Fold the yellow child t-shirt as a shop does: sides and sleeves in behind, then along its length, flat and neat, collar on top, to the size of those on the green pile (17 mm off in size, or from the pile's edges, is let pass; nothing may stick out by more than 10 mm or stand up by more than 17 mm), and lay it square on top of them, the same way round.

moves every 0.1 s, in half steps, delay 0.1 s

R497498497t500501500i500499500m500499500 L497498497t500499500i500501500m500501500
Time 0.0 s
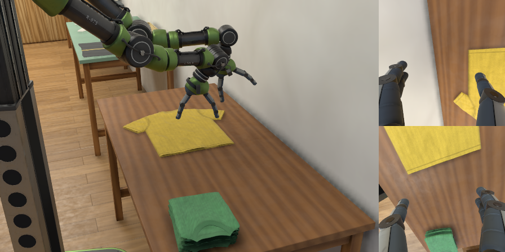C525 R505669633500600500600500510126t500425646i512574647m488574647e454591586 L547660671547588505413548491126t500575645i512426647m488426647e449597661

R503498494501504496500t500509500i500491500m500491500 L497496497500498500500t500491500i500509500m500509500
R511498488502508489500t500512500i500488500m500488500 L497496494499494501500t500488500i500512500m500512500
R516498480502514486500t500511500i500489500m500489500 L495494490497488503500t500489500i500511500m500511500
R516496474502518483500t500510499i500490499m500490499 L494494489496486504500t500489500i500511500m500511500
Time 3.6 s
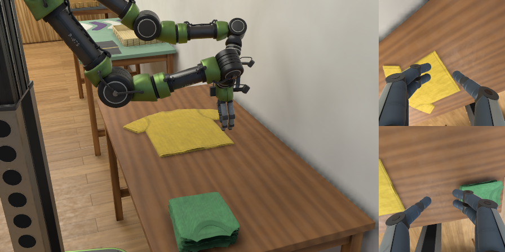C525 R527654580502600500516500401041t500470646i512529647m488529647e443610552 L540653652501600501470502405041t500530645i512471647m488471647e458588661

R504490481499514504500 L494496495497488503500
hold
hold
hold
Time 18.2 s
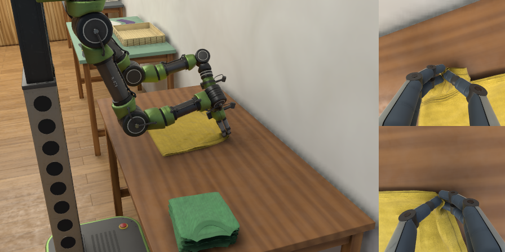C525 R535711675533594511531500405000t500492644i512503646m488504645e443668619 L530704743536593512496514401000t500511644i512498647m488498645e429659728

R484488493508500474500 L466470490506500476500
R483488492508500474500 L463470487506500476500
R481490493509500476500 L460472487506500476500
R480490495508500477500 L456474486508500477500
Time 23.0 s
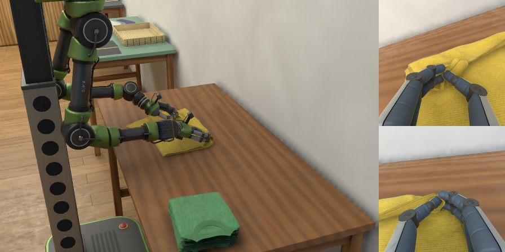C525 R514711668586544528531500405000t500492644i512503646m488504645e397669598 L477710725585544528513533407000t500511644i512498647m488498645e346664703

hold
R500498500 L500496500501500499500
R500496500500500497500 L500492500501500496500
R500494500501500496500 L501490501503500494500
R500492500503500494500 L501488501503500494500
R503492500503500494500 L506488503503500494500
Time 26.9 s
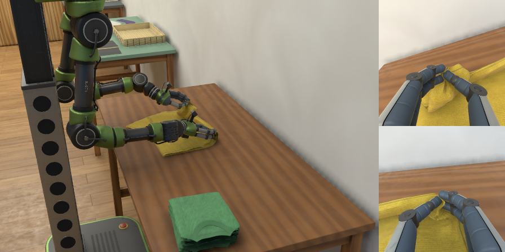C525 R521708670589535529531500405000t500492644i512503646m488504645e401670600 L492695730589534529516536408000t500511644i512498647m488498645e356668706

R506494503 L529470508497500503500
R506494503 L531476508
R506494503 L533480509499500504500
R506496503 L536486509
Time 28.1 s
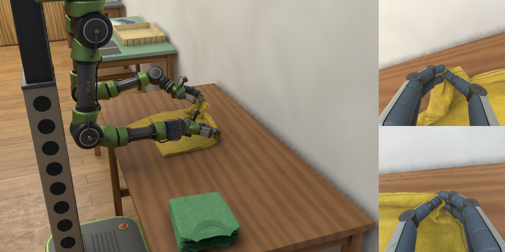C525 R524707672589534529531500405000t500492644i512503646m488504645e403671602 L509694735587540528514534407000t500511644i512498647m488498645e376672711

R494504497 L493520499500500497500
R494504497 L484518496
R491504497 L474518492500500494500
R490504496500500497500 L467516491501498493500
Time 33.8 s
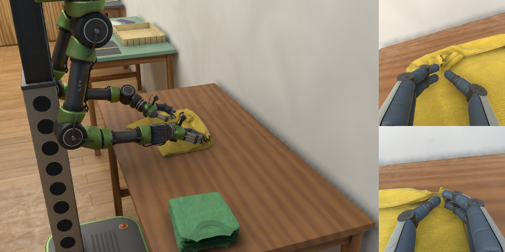C525 R508711666588539529531500405003t500489645i512509646m488510646e391667594 L475710725588539529517531407009t500513646i512487646m488487647e343662702

R473488491498500511500 L470488491498500511500
R476488491496500510500 L473490491498500511500
R476488491496500510500 L476490491496500510500
R480490492496500510500 L479490494497500509500
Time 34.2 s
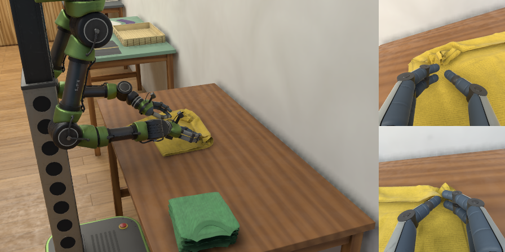C525 R503709665585545528531500405003t500489645i512509646m488510646e387665592 L470709723585545528515531406009t500513646i512487646m488487647e339660701

R481490493497500509500t500497500i500503500m500503500 L480492492497500509500
R486492495i500503500 L484492496
Ri500503500
Ri500502501 L496498499499500501500
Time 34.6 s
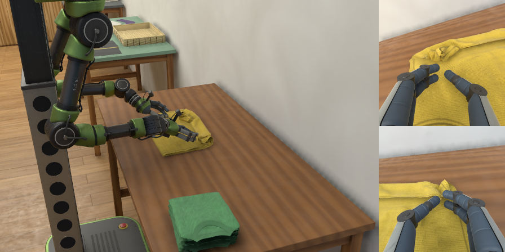C525 R500707663583549527531500405007t500487645i512511646m488511646e385664591 L466707722583549527513530406009t500513646i512487646m488487647e337659700

hold
hold
hold
R501498501500502506500t500491500i500509500m500509500 L504498501499500501500t500506500i500495500m500495500
R504494501502504510500t500489500i500511500m500512500 L506496503497498506500
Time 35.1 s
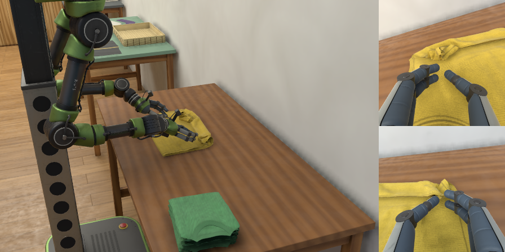C525 R499707663582550527531500405012t500485645i512514647m488513646e385664591 L466707722582550527513529405011t500514646i512487646m488486647e337659700

R509492503503506514500t500490500 L509492503495498509500
R510492501505508515500 L510492504493496510500
R511492502505510518500 L511492502493496510500
R511490502505510518500 L513492504492496512500
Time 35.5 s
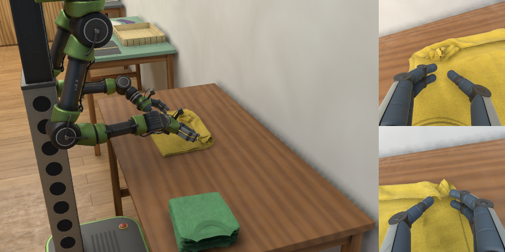C525 R501706663579555525528504404031t500475645i512523647m488524646e386665591 L467706723580554527513527405020t500519646i512482647m488482647e338660701

R513488504506512520500 L514490502492496512500
R514488502506512522500 L516490504490496513500
R514488502505512524500 L516490504489496514500
R514488502506514525500 L517490505489496514500
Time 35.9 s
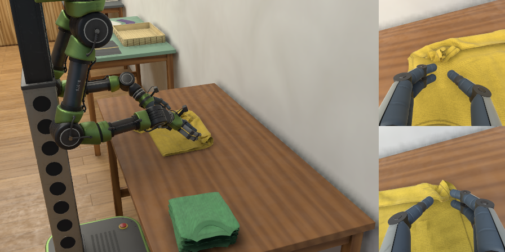C525 R503704664573565522520511403032t500475645i512524647m488524646e390667594 L470705723575562525514523404020t500519646i512482647m488482647e343663702

R516488504506514525500 L517490505491496516500
R516488504508514527500 L517488505489496517500
R517486502508514527500 L517488505489494517500
R517488502508516529500 L517488505486494517500
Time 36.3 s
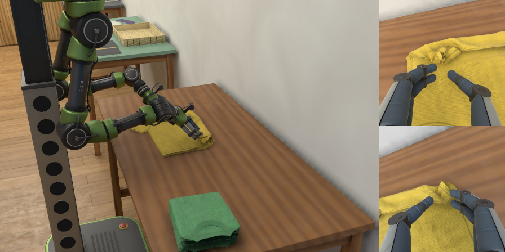C525 R505703664566573519511516402032t500475645i512524647m488524646e393668596 L472704724569569523514519403020t500519646i512482647m488482647e348665703

R517488502508516529500 L519490507486494517500
R519490504508516529500 L519490507488494519500
R519490504508516529500 L519492507488494519500
R520492502507516531500 L520490505488494519500
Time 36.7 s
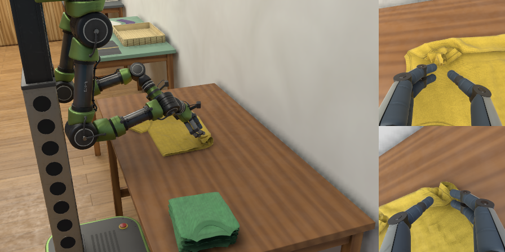C525 R508702665554582518499521402032t500475645i512524647m488524646e399670600 L475702725561577520516513402020t500519646i512482647m488482647e356668705

R519492504505520530500 L519492504488494519500
R519494504504526528500 L517492505489492520500
R517494505501530525500 L517494505491492522500
R517496505499530524500 L517494505491492522500
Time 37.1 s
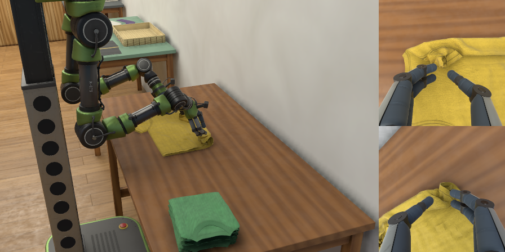C525 R511701666541590513481523404032t500475645i512524647m488524646e409672605 L478701726550585517519508402020t500519646i512482647m488482647e367671709

R517498505498530526500 L517496505489492520500
R517498502498528526500 L517496505489492520500
R517498502499528524500 L517498505489492520500
R516500504499528524500 L516498507489492520500
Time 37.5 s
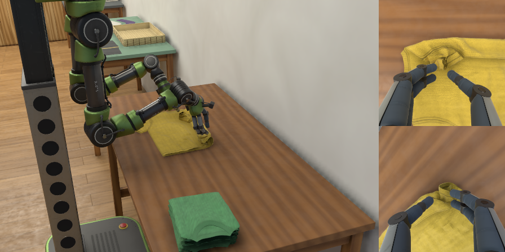C525 R514701666529595507463518409032t500475645i512524647m488524646e417672608 L481701727539591514522505403020t500519646i512482647m488482647e376672712

R516500504499526521500 L514498505491494519500
R516500504499526521500 L513498504492494517500
R514502502498524520500 L513498504492494517500
R513502504499524518500 L513498504492494517500
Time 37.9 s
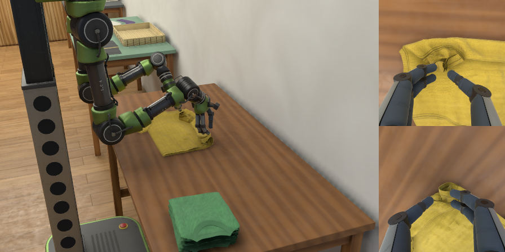C525 R516701667519598503450513414032t500475645i512524647m488524646e422672611 L483701727530595510525503403020t500519646i512482647m488482647e382672713

R511502502499522518500 L513498504493494516500
R511500502501520517500 L511498502495494514500
R510502501499518516500 L509500503493494513500
R510500501498518514500 L509500503493494513500
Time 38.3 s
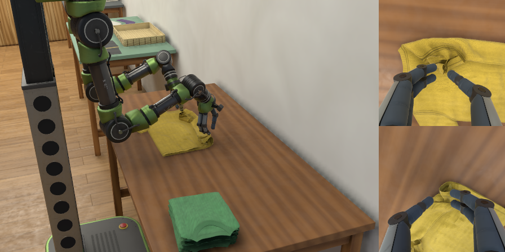C525 R518702667508600501438506422032t500475645i512524647m488524646e429671615 L485701728520598507529501404020t500519646i512482647m488482647e391672716

R507502501499516513500 L509500503495496511500
R509500503500514511500 L507498504496496510500
R506502500500510508500
L501498501
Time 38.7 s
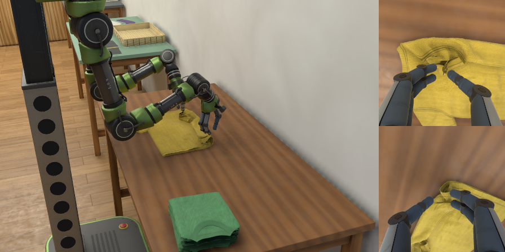C525 R520702668501600500432501427032t500475645i512524647m488524646e432671616 L487701729514599505531500405020t500519646i512482647m488482647e394671717

L499498499499500501500
R497498500
hold
hold
hold
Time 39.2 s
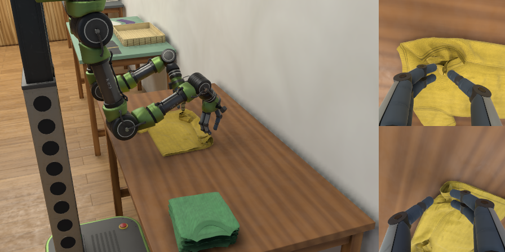C525 R520702668500600500431500428032t500475645i512524647m488524646e434670617 L487701729513599504531500405020t500519646i512482647m488482647e395671718

R496500496500498500500 L499502499
R493500493500496500500 L499504499
R490500490500494500500 L497508500
R488500489500492500500 L499508501
R485500486500490500500 L499510501
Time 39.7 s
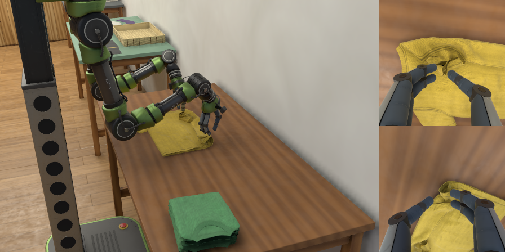C525 R519703667500600500432500427032t500475645i512524647m488524646e433671616 L487702728513599504531500405020t500519646i512482647m488482647e395671718

R484502485500490500500 L500510500
R481502485500490500500 L500512500
R481502485500490500500 L500512500
R481500485500488500500 L499512501
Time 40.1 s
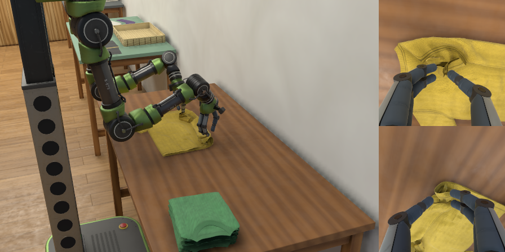C525 R516703664500600500436500423032t500475645i512524647m488524646e430671615 L487704729513599504531500405020t500519646i512482647m488482647e395671717

R483500484500488500500 L499512501
R481502482500488500500 L499512501
R483504484500490500500 L499512499
R484502485500490500500 L499510499
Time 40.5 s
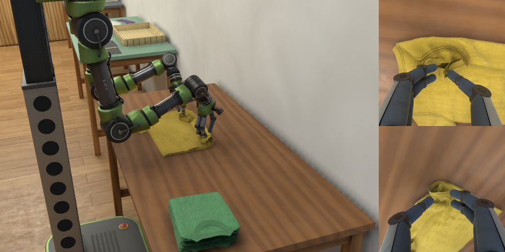C525 R514703662500600500441500419032t500475645i512524647m488524646e428671614 L487706729513599504531500405020t500519646i512482647m488482647e395671717

R485500486500490500500 L500508500
R486500489500492500500 L499506501
R487502490500494500500 L499506501
R491500495500496500500
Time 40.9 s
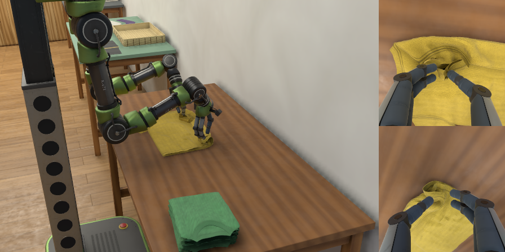C525 R512704660500600500446500416032t500475645i512524647m488524646e426672612 L487708729513599504531500405020t500519646i512482647m488482647e394671717

hold
hold
hold
R500500500500494500500t500502500i500497500m500498500
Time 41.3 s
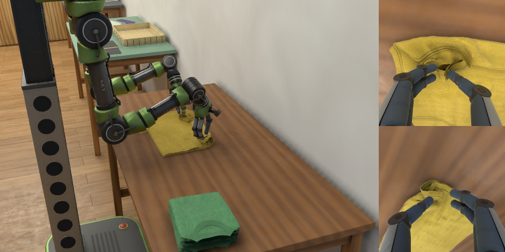C525 R511704659500600500447500415032t500475645i512524647m488524646e425672612 L487708729513599504531500405020t500519646i512482647m488482647e394671717

R501500501500488500500t500511496i500490497m500492498
R503500503500480500500t500504499i500496499m500497500
R503500506500476500500t500513496i500490497m500490498
R504500507500472500500t500496502i500504501m500502501
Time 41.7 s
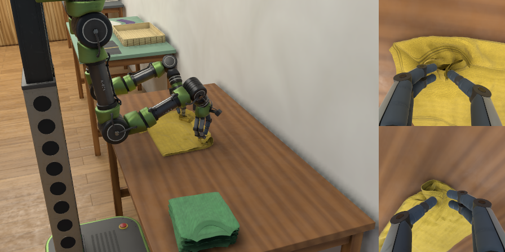C525 R512704660500600500455500411019t500482643i512517645m488519646e427672612 L487708729513599504531500405020t500519646i512482647m488482647e394671717

R504502507500470500500t500495502
R504500507500468500500i500506502
R504502507500466500500
R506502508500462500500
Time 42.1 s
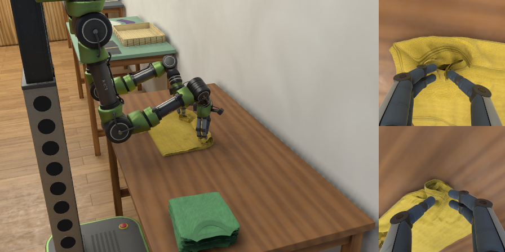C525 R512704661500600500469500405026t500478645i512521646m488521646e429671613 L487708729513599504531500405020t500519646i512482647m488482647e394671717

R506504508501462499500
R504506507500460500500
R504508507500460500500
R503510506500464500500
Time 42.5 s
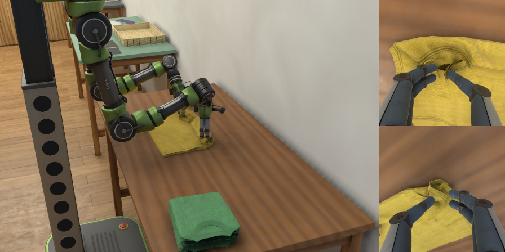C525 R513705662500600500490500400027t500478645i512521647m488521646e433671615 L487708729513599504531500405020t500519646i512482647m488482647e394671717

R503510506500468500500
R500512506500476500500
R500514503500482500500
R500516503500488500500
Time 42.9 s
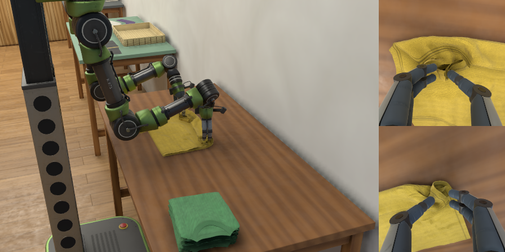C525 R514707663500600500508500400027t500478645i512521647m488521646e436670616 L487708729513599504531500405020t500519646i512482647m488482647e394671717

R499516501501490501500
R499516501500490500500
R499516501500490500500
R499516501500492500500
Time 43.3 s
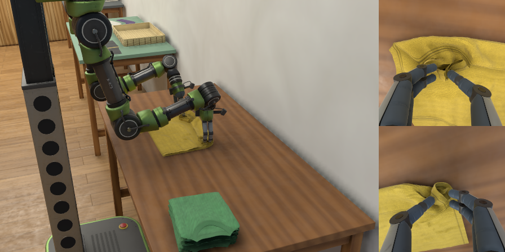C525 R514710664500600500514500401027t500478645i512521647m488521646e437670616 L487708729513599504531500405020t500519646i512482647m488482647e394671717

R497514500500492500500
R497512500
R497510500500494500500
R499508499
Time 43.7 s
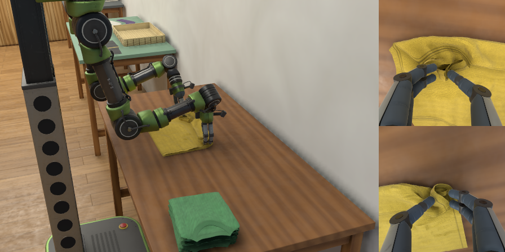C525 R514713664500600500518500402027t500478645i512521647m488521646e437670616 L487708729513599504531500405020t500519646i512482647m488482647e394671717

hold
hold
hold
Lt500495500i500504500m500505500
R500500497 Lt500494500i500505500
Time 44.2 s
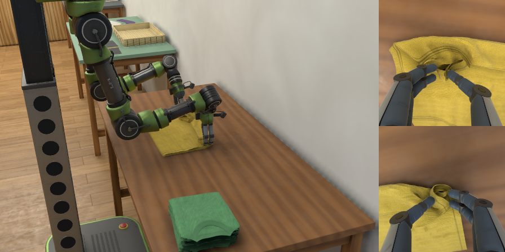C525 R514713664500600500519500402027t500478645i512521647m488521646e438670616 L487708729513599504531500405020t500519646i512482647m488482647e394671717

R501500493 Lt500494500m500505500
R501500490 Lt500494500i500505500m500506500
R502500489 Lt500494500i500505500m500505500
R502502489 Lt500494500i500505500m500506500
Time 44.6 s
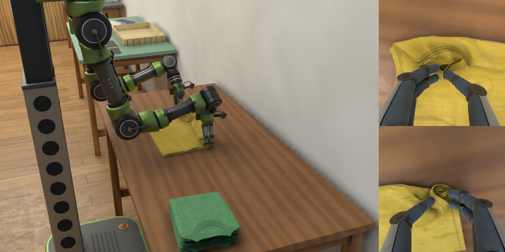C525 R515714663500600500519500402027t500477645i512521647m488521646e438670616 L487708729513599504531500405005t500511646i512488647m488489647e394671717

R502502489 Lt500494500i500505500m500506500
R504500487 Lt500494500i500505500m500506500
R504500487 Lt500494500i500505500m500506500
R505500486501498499500 Lt500494499i500505500m500507499
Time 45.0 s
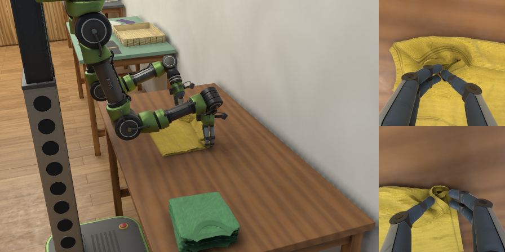C525 R515714661500600500519500402027t500477645i512521647m488521646e438670616 L487708729513599504531500405000t500506647i512493647m488493648e394671717

R505500486 Li500506500
R505500483 Lt500491496i500505498m500509496
R505500483500498500500 Lt500478487i500514492m500519490
R505500483 Lt500468478i500523486m500528484
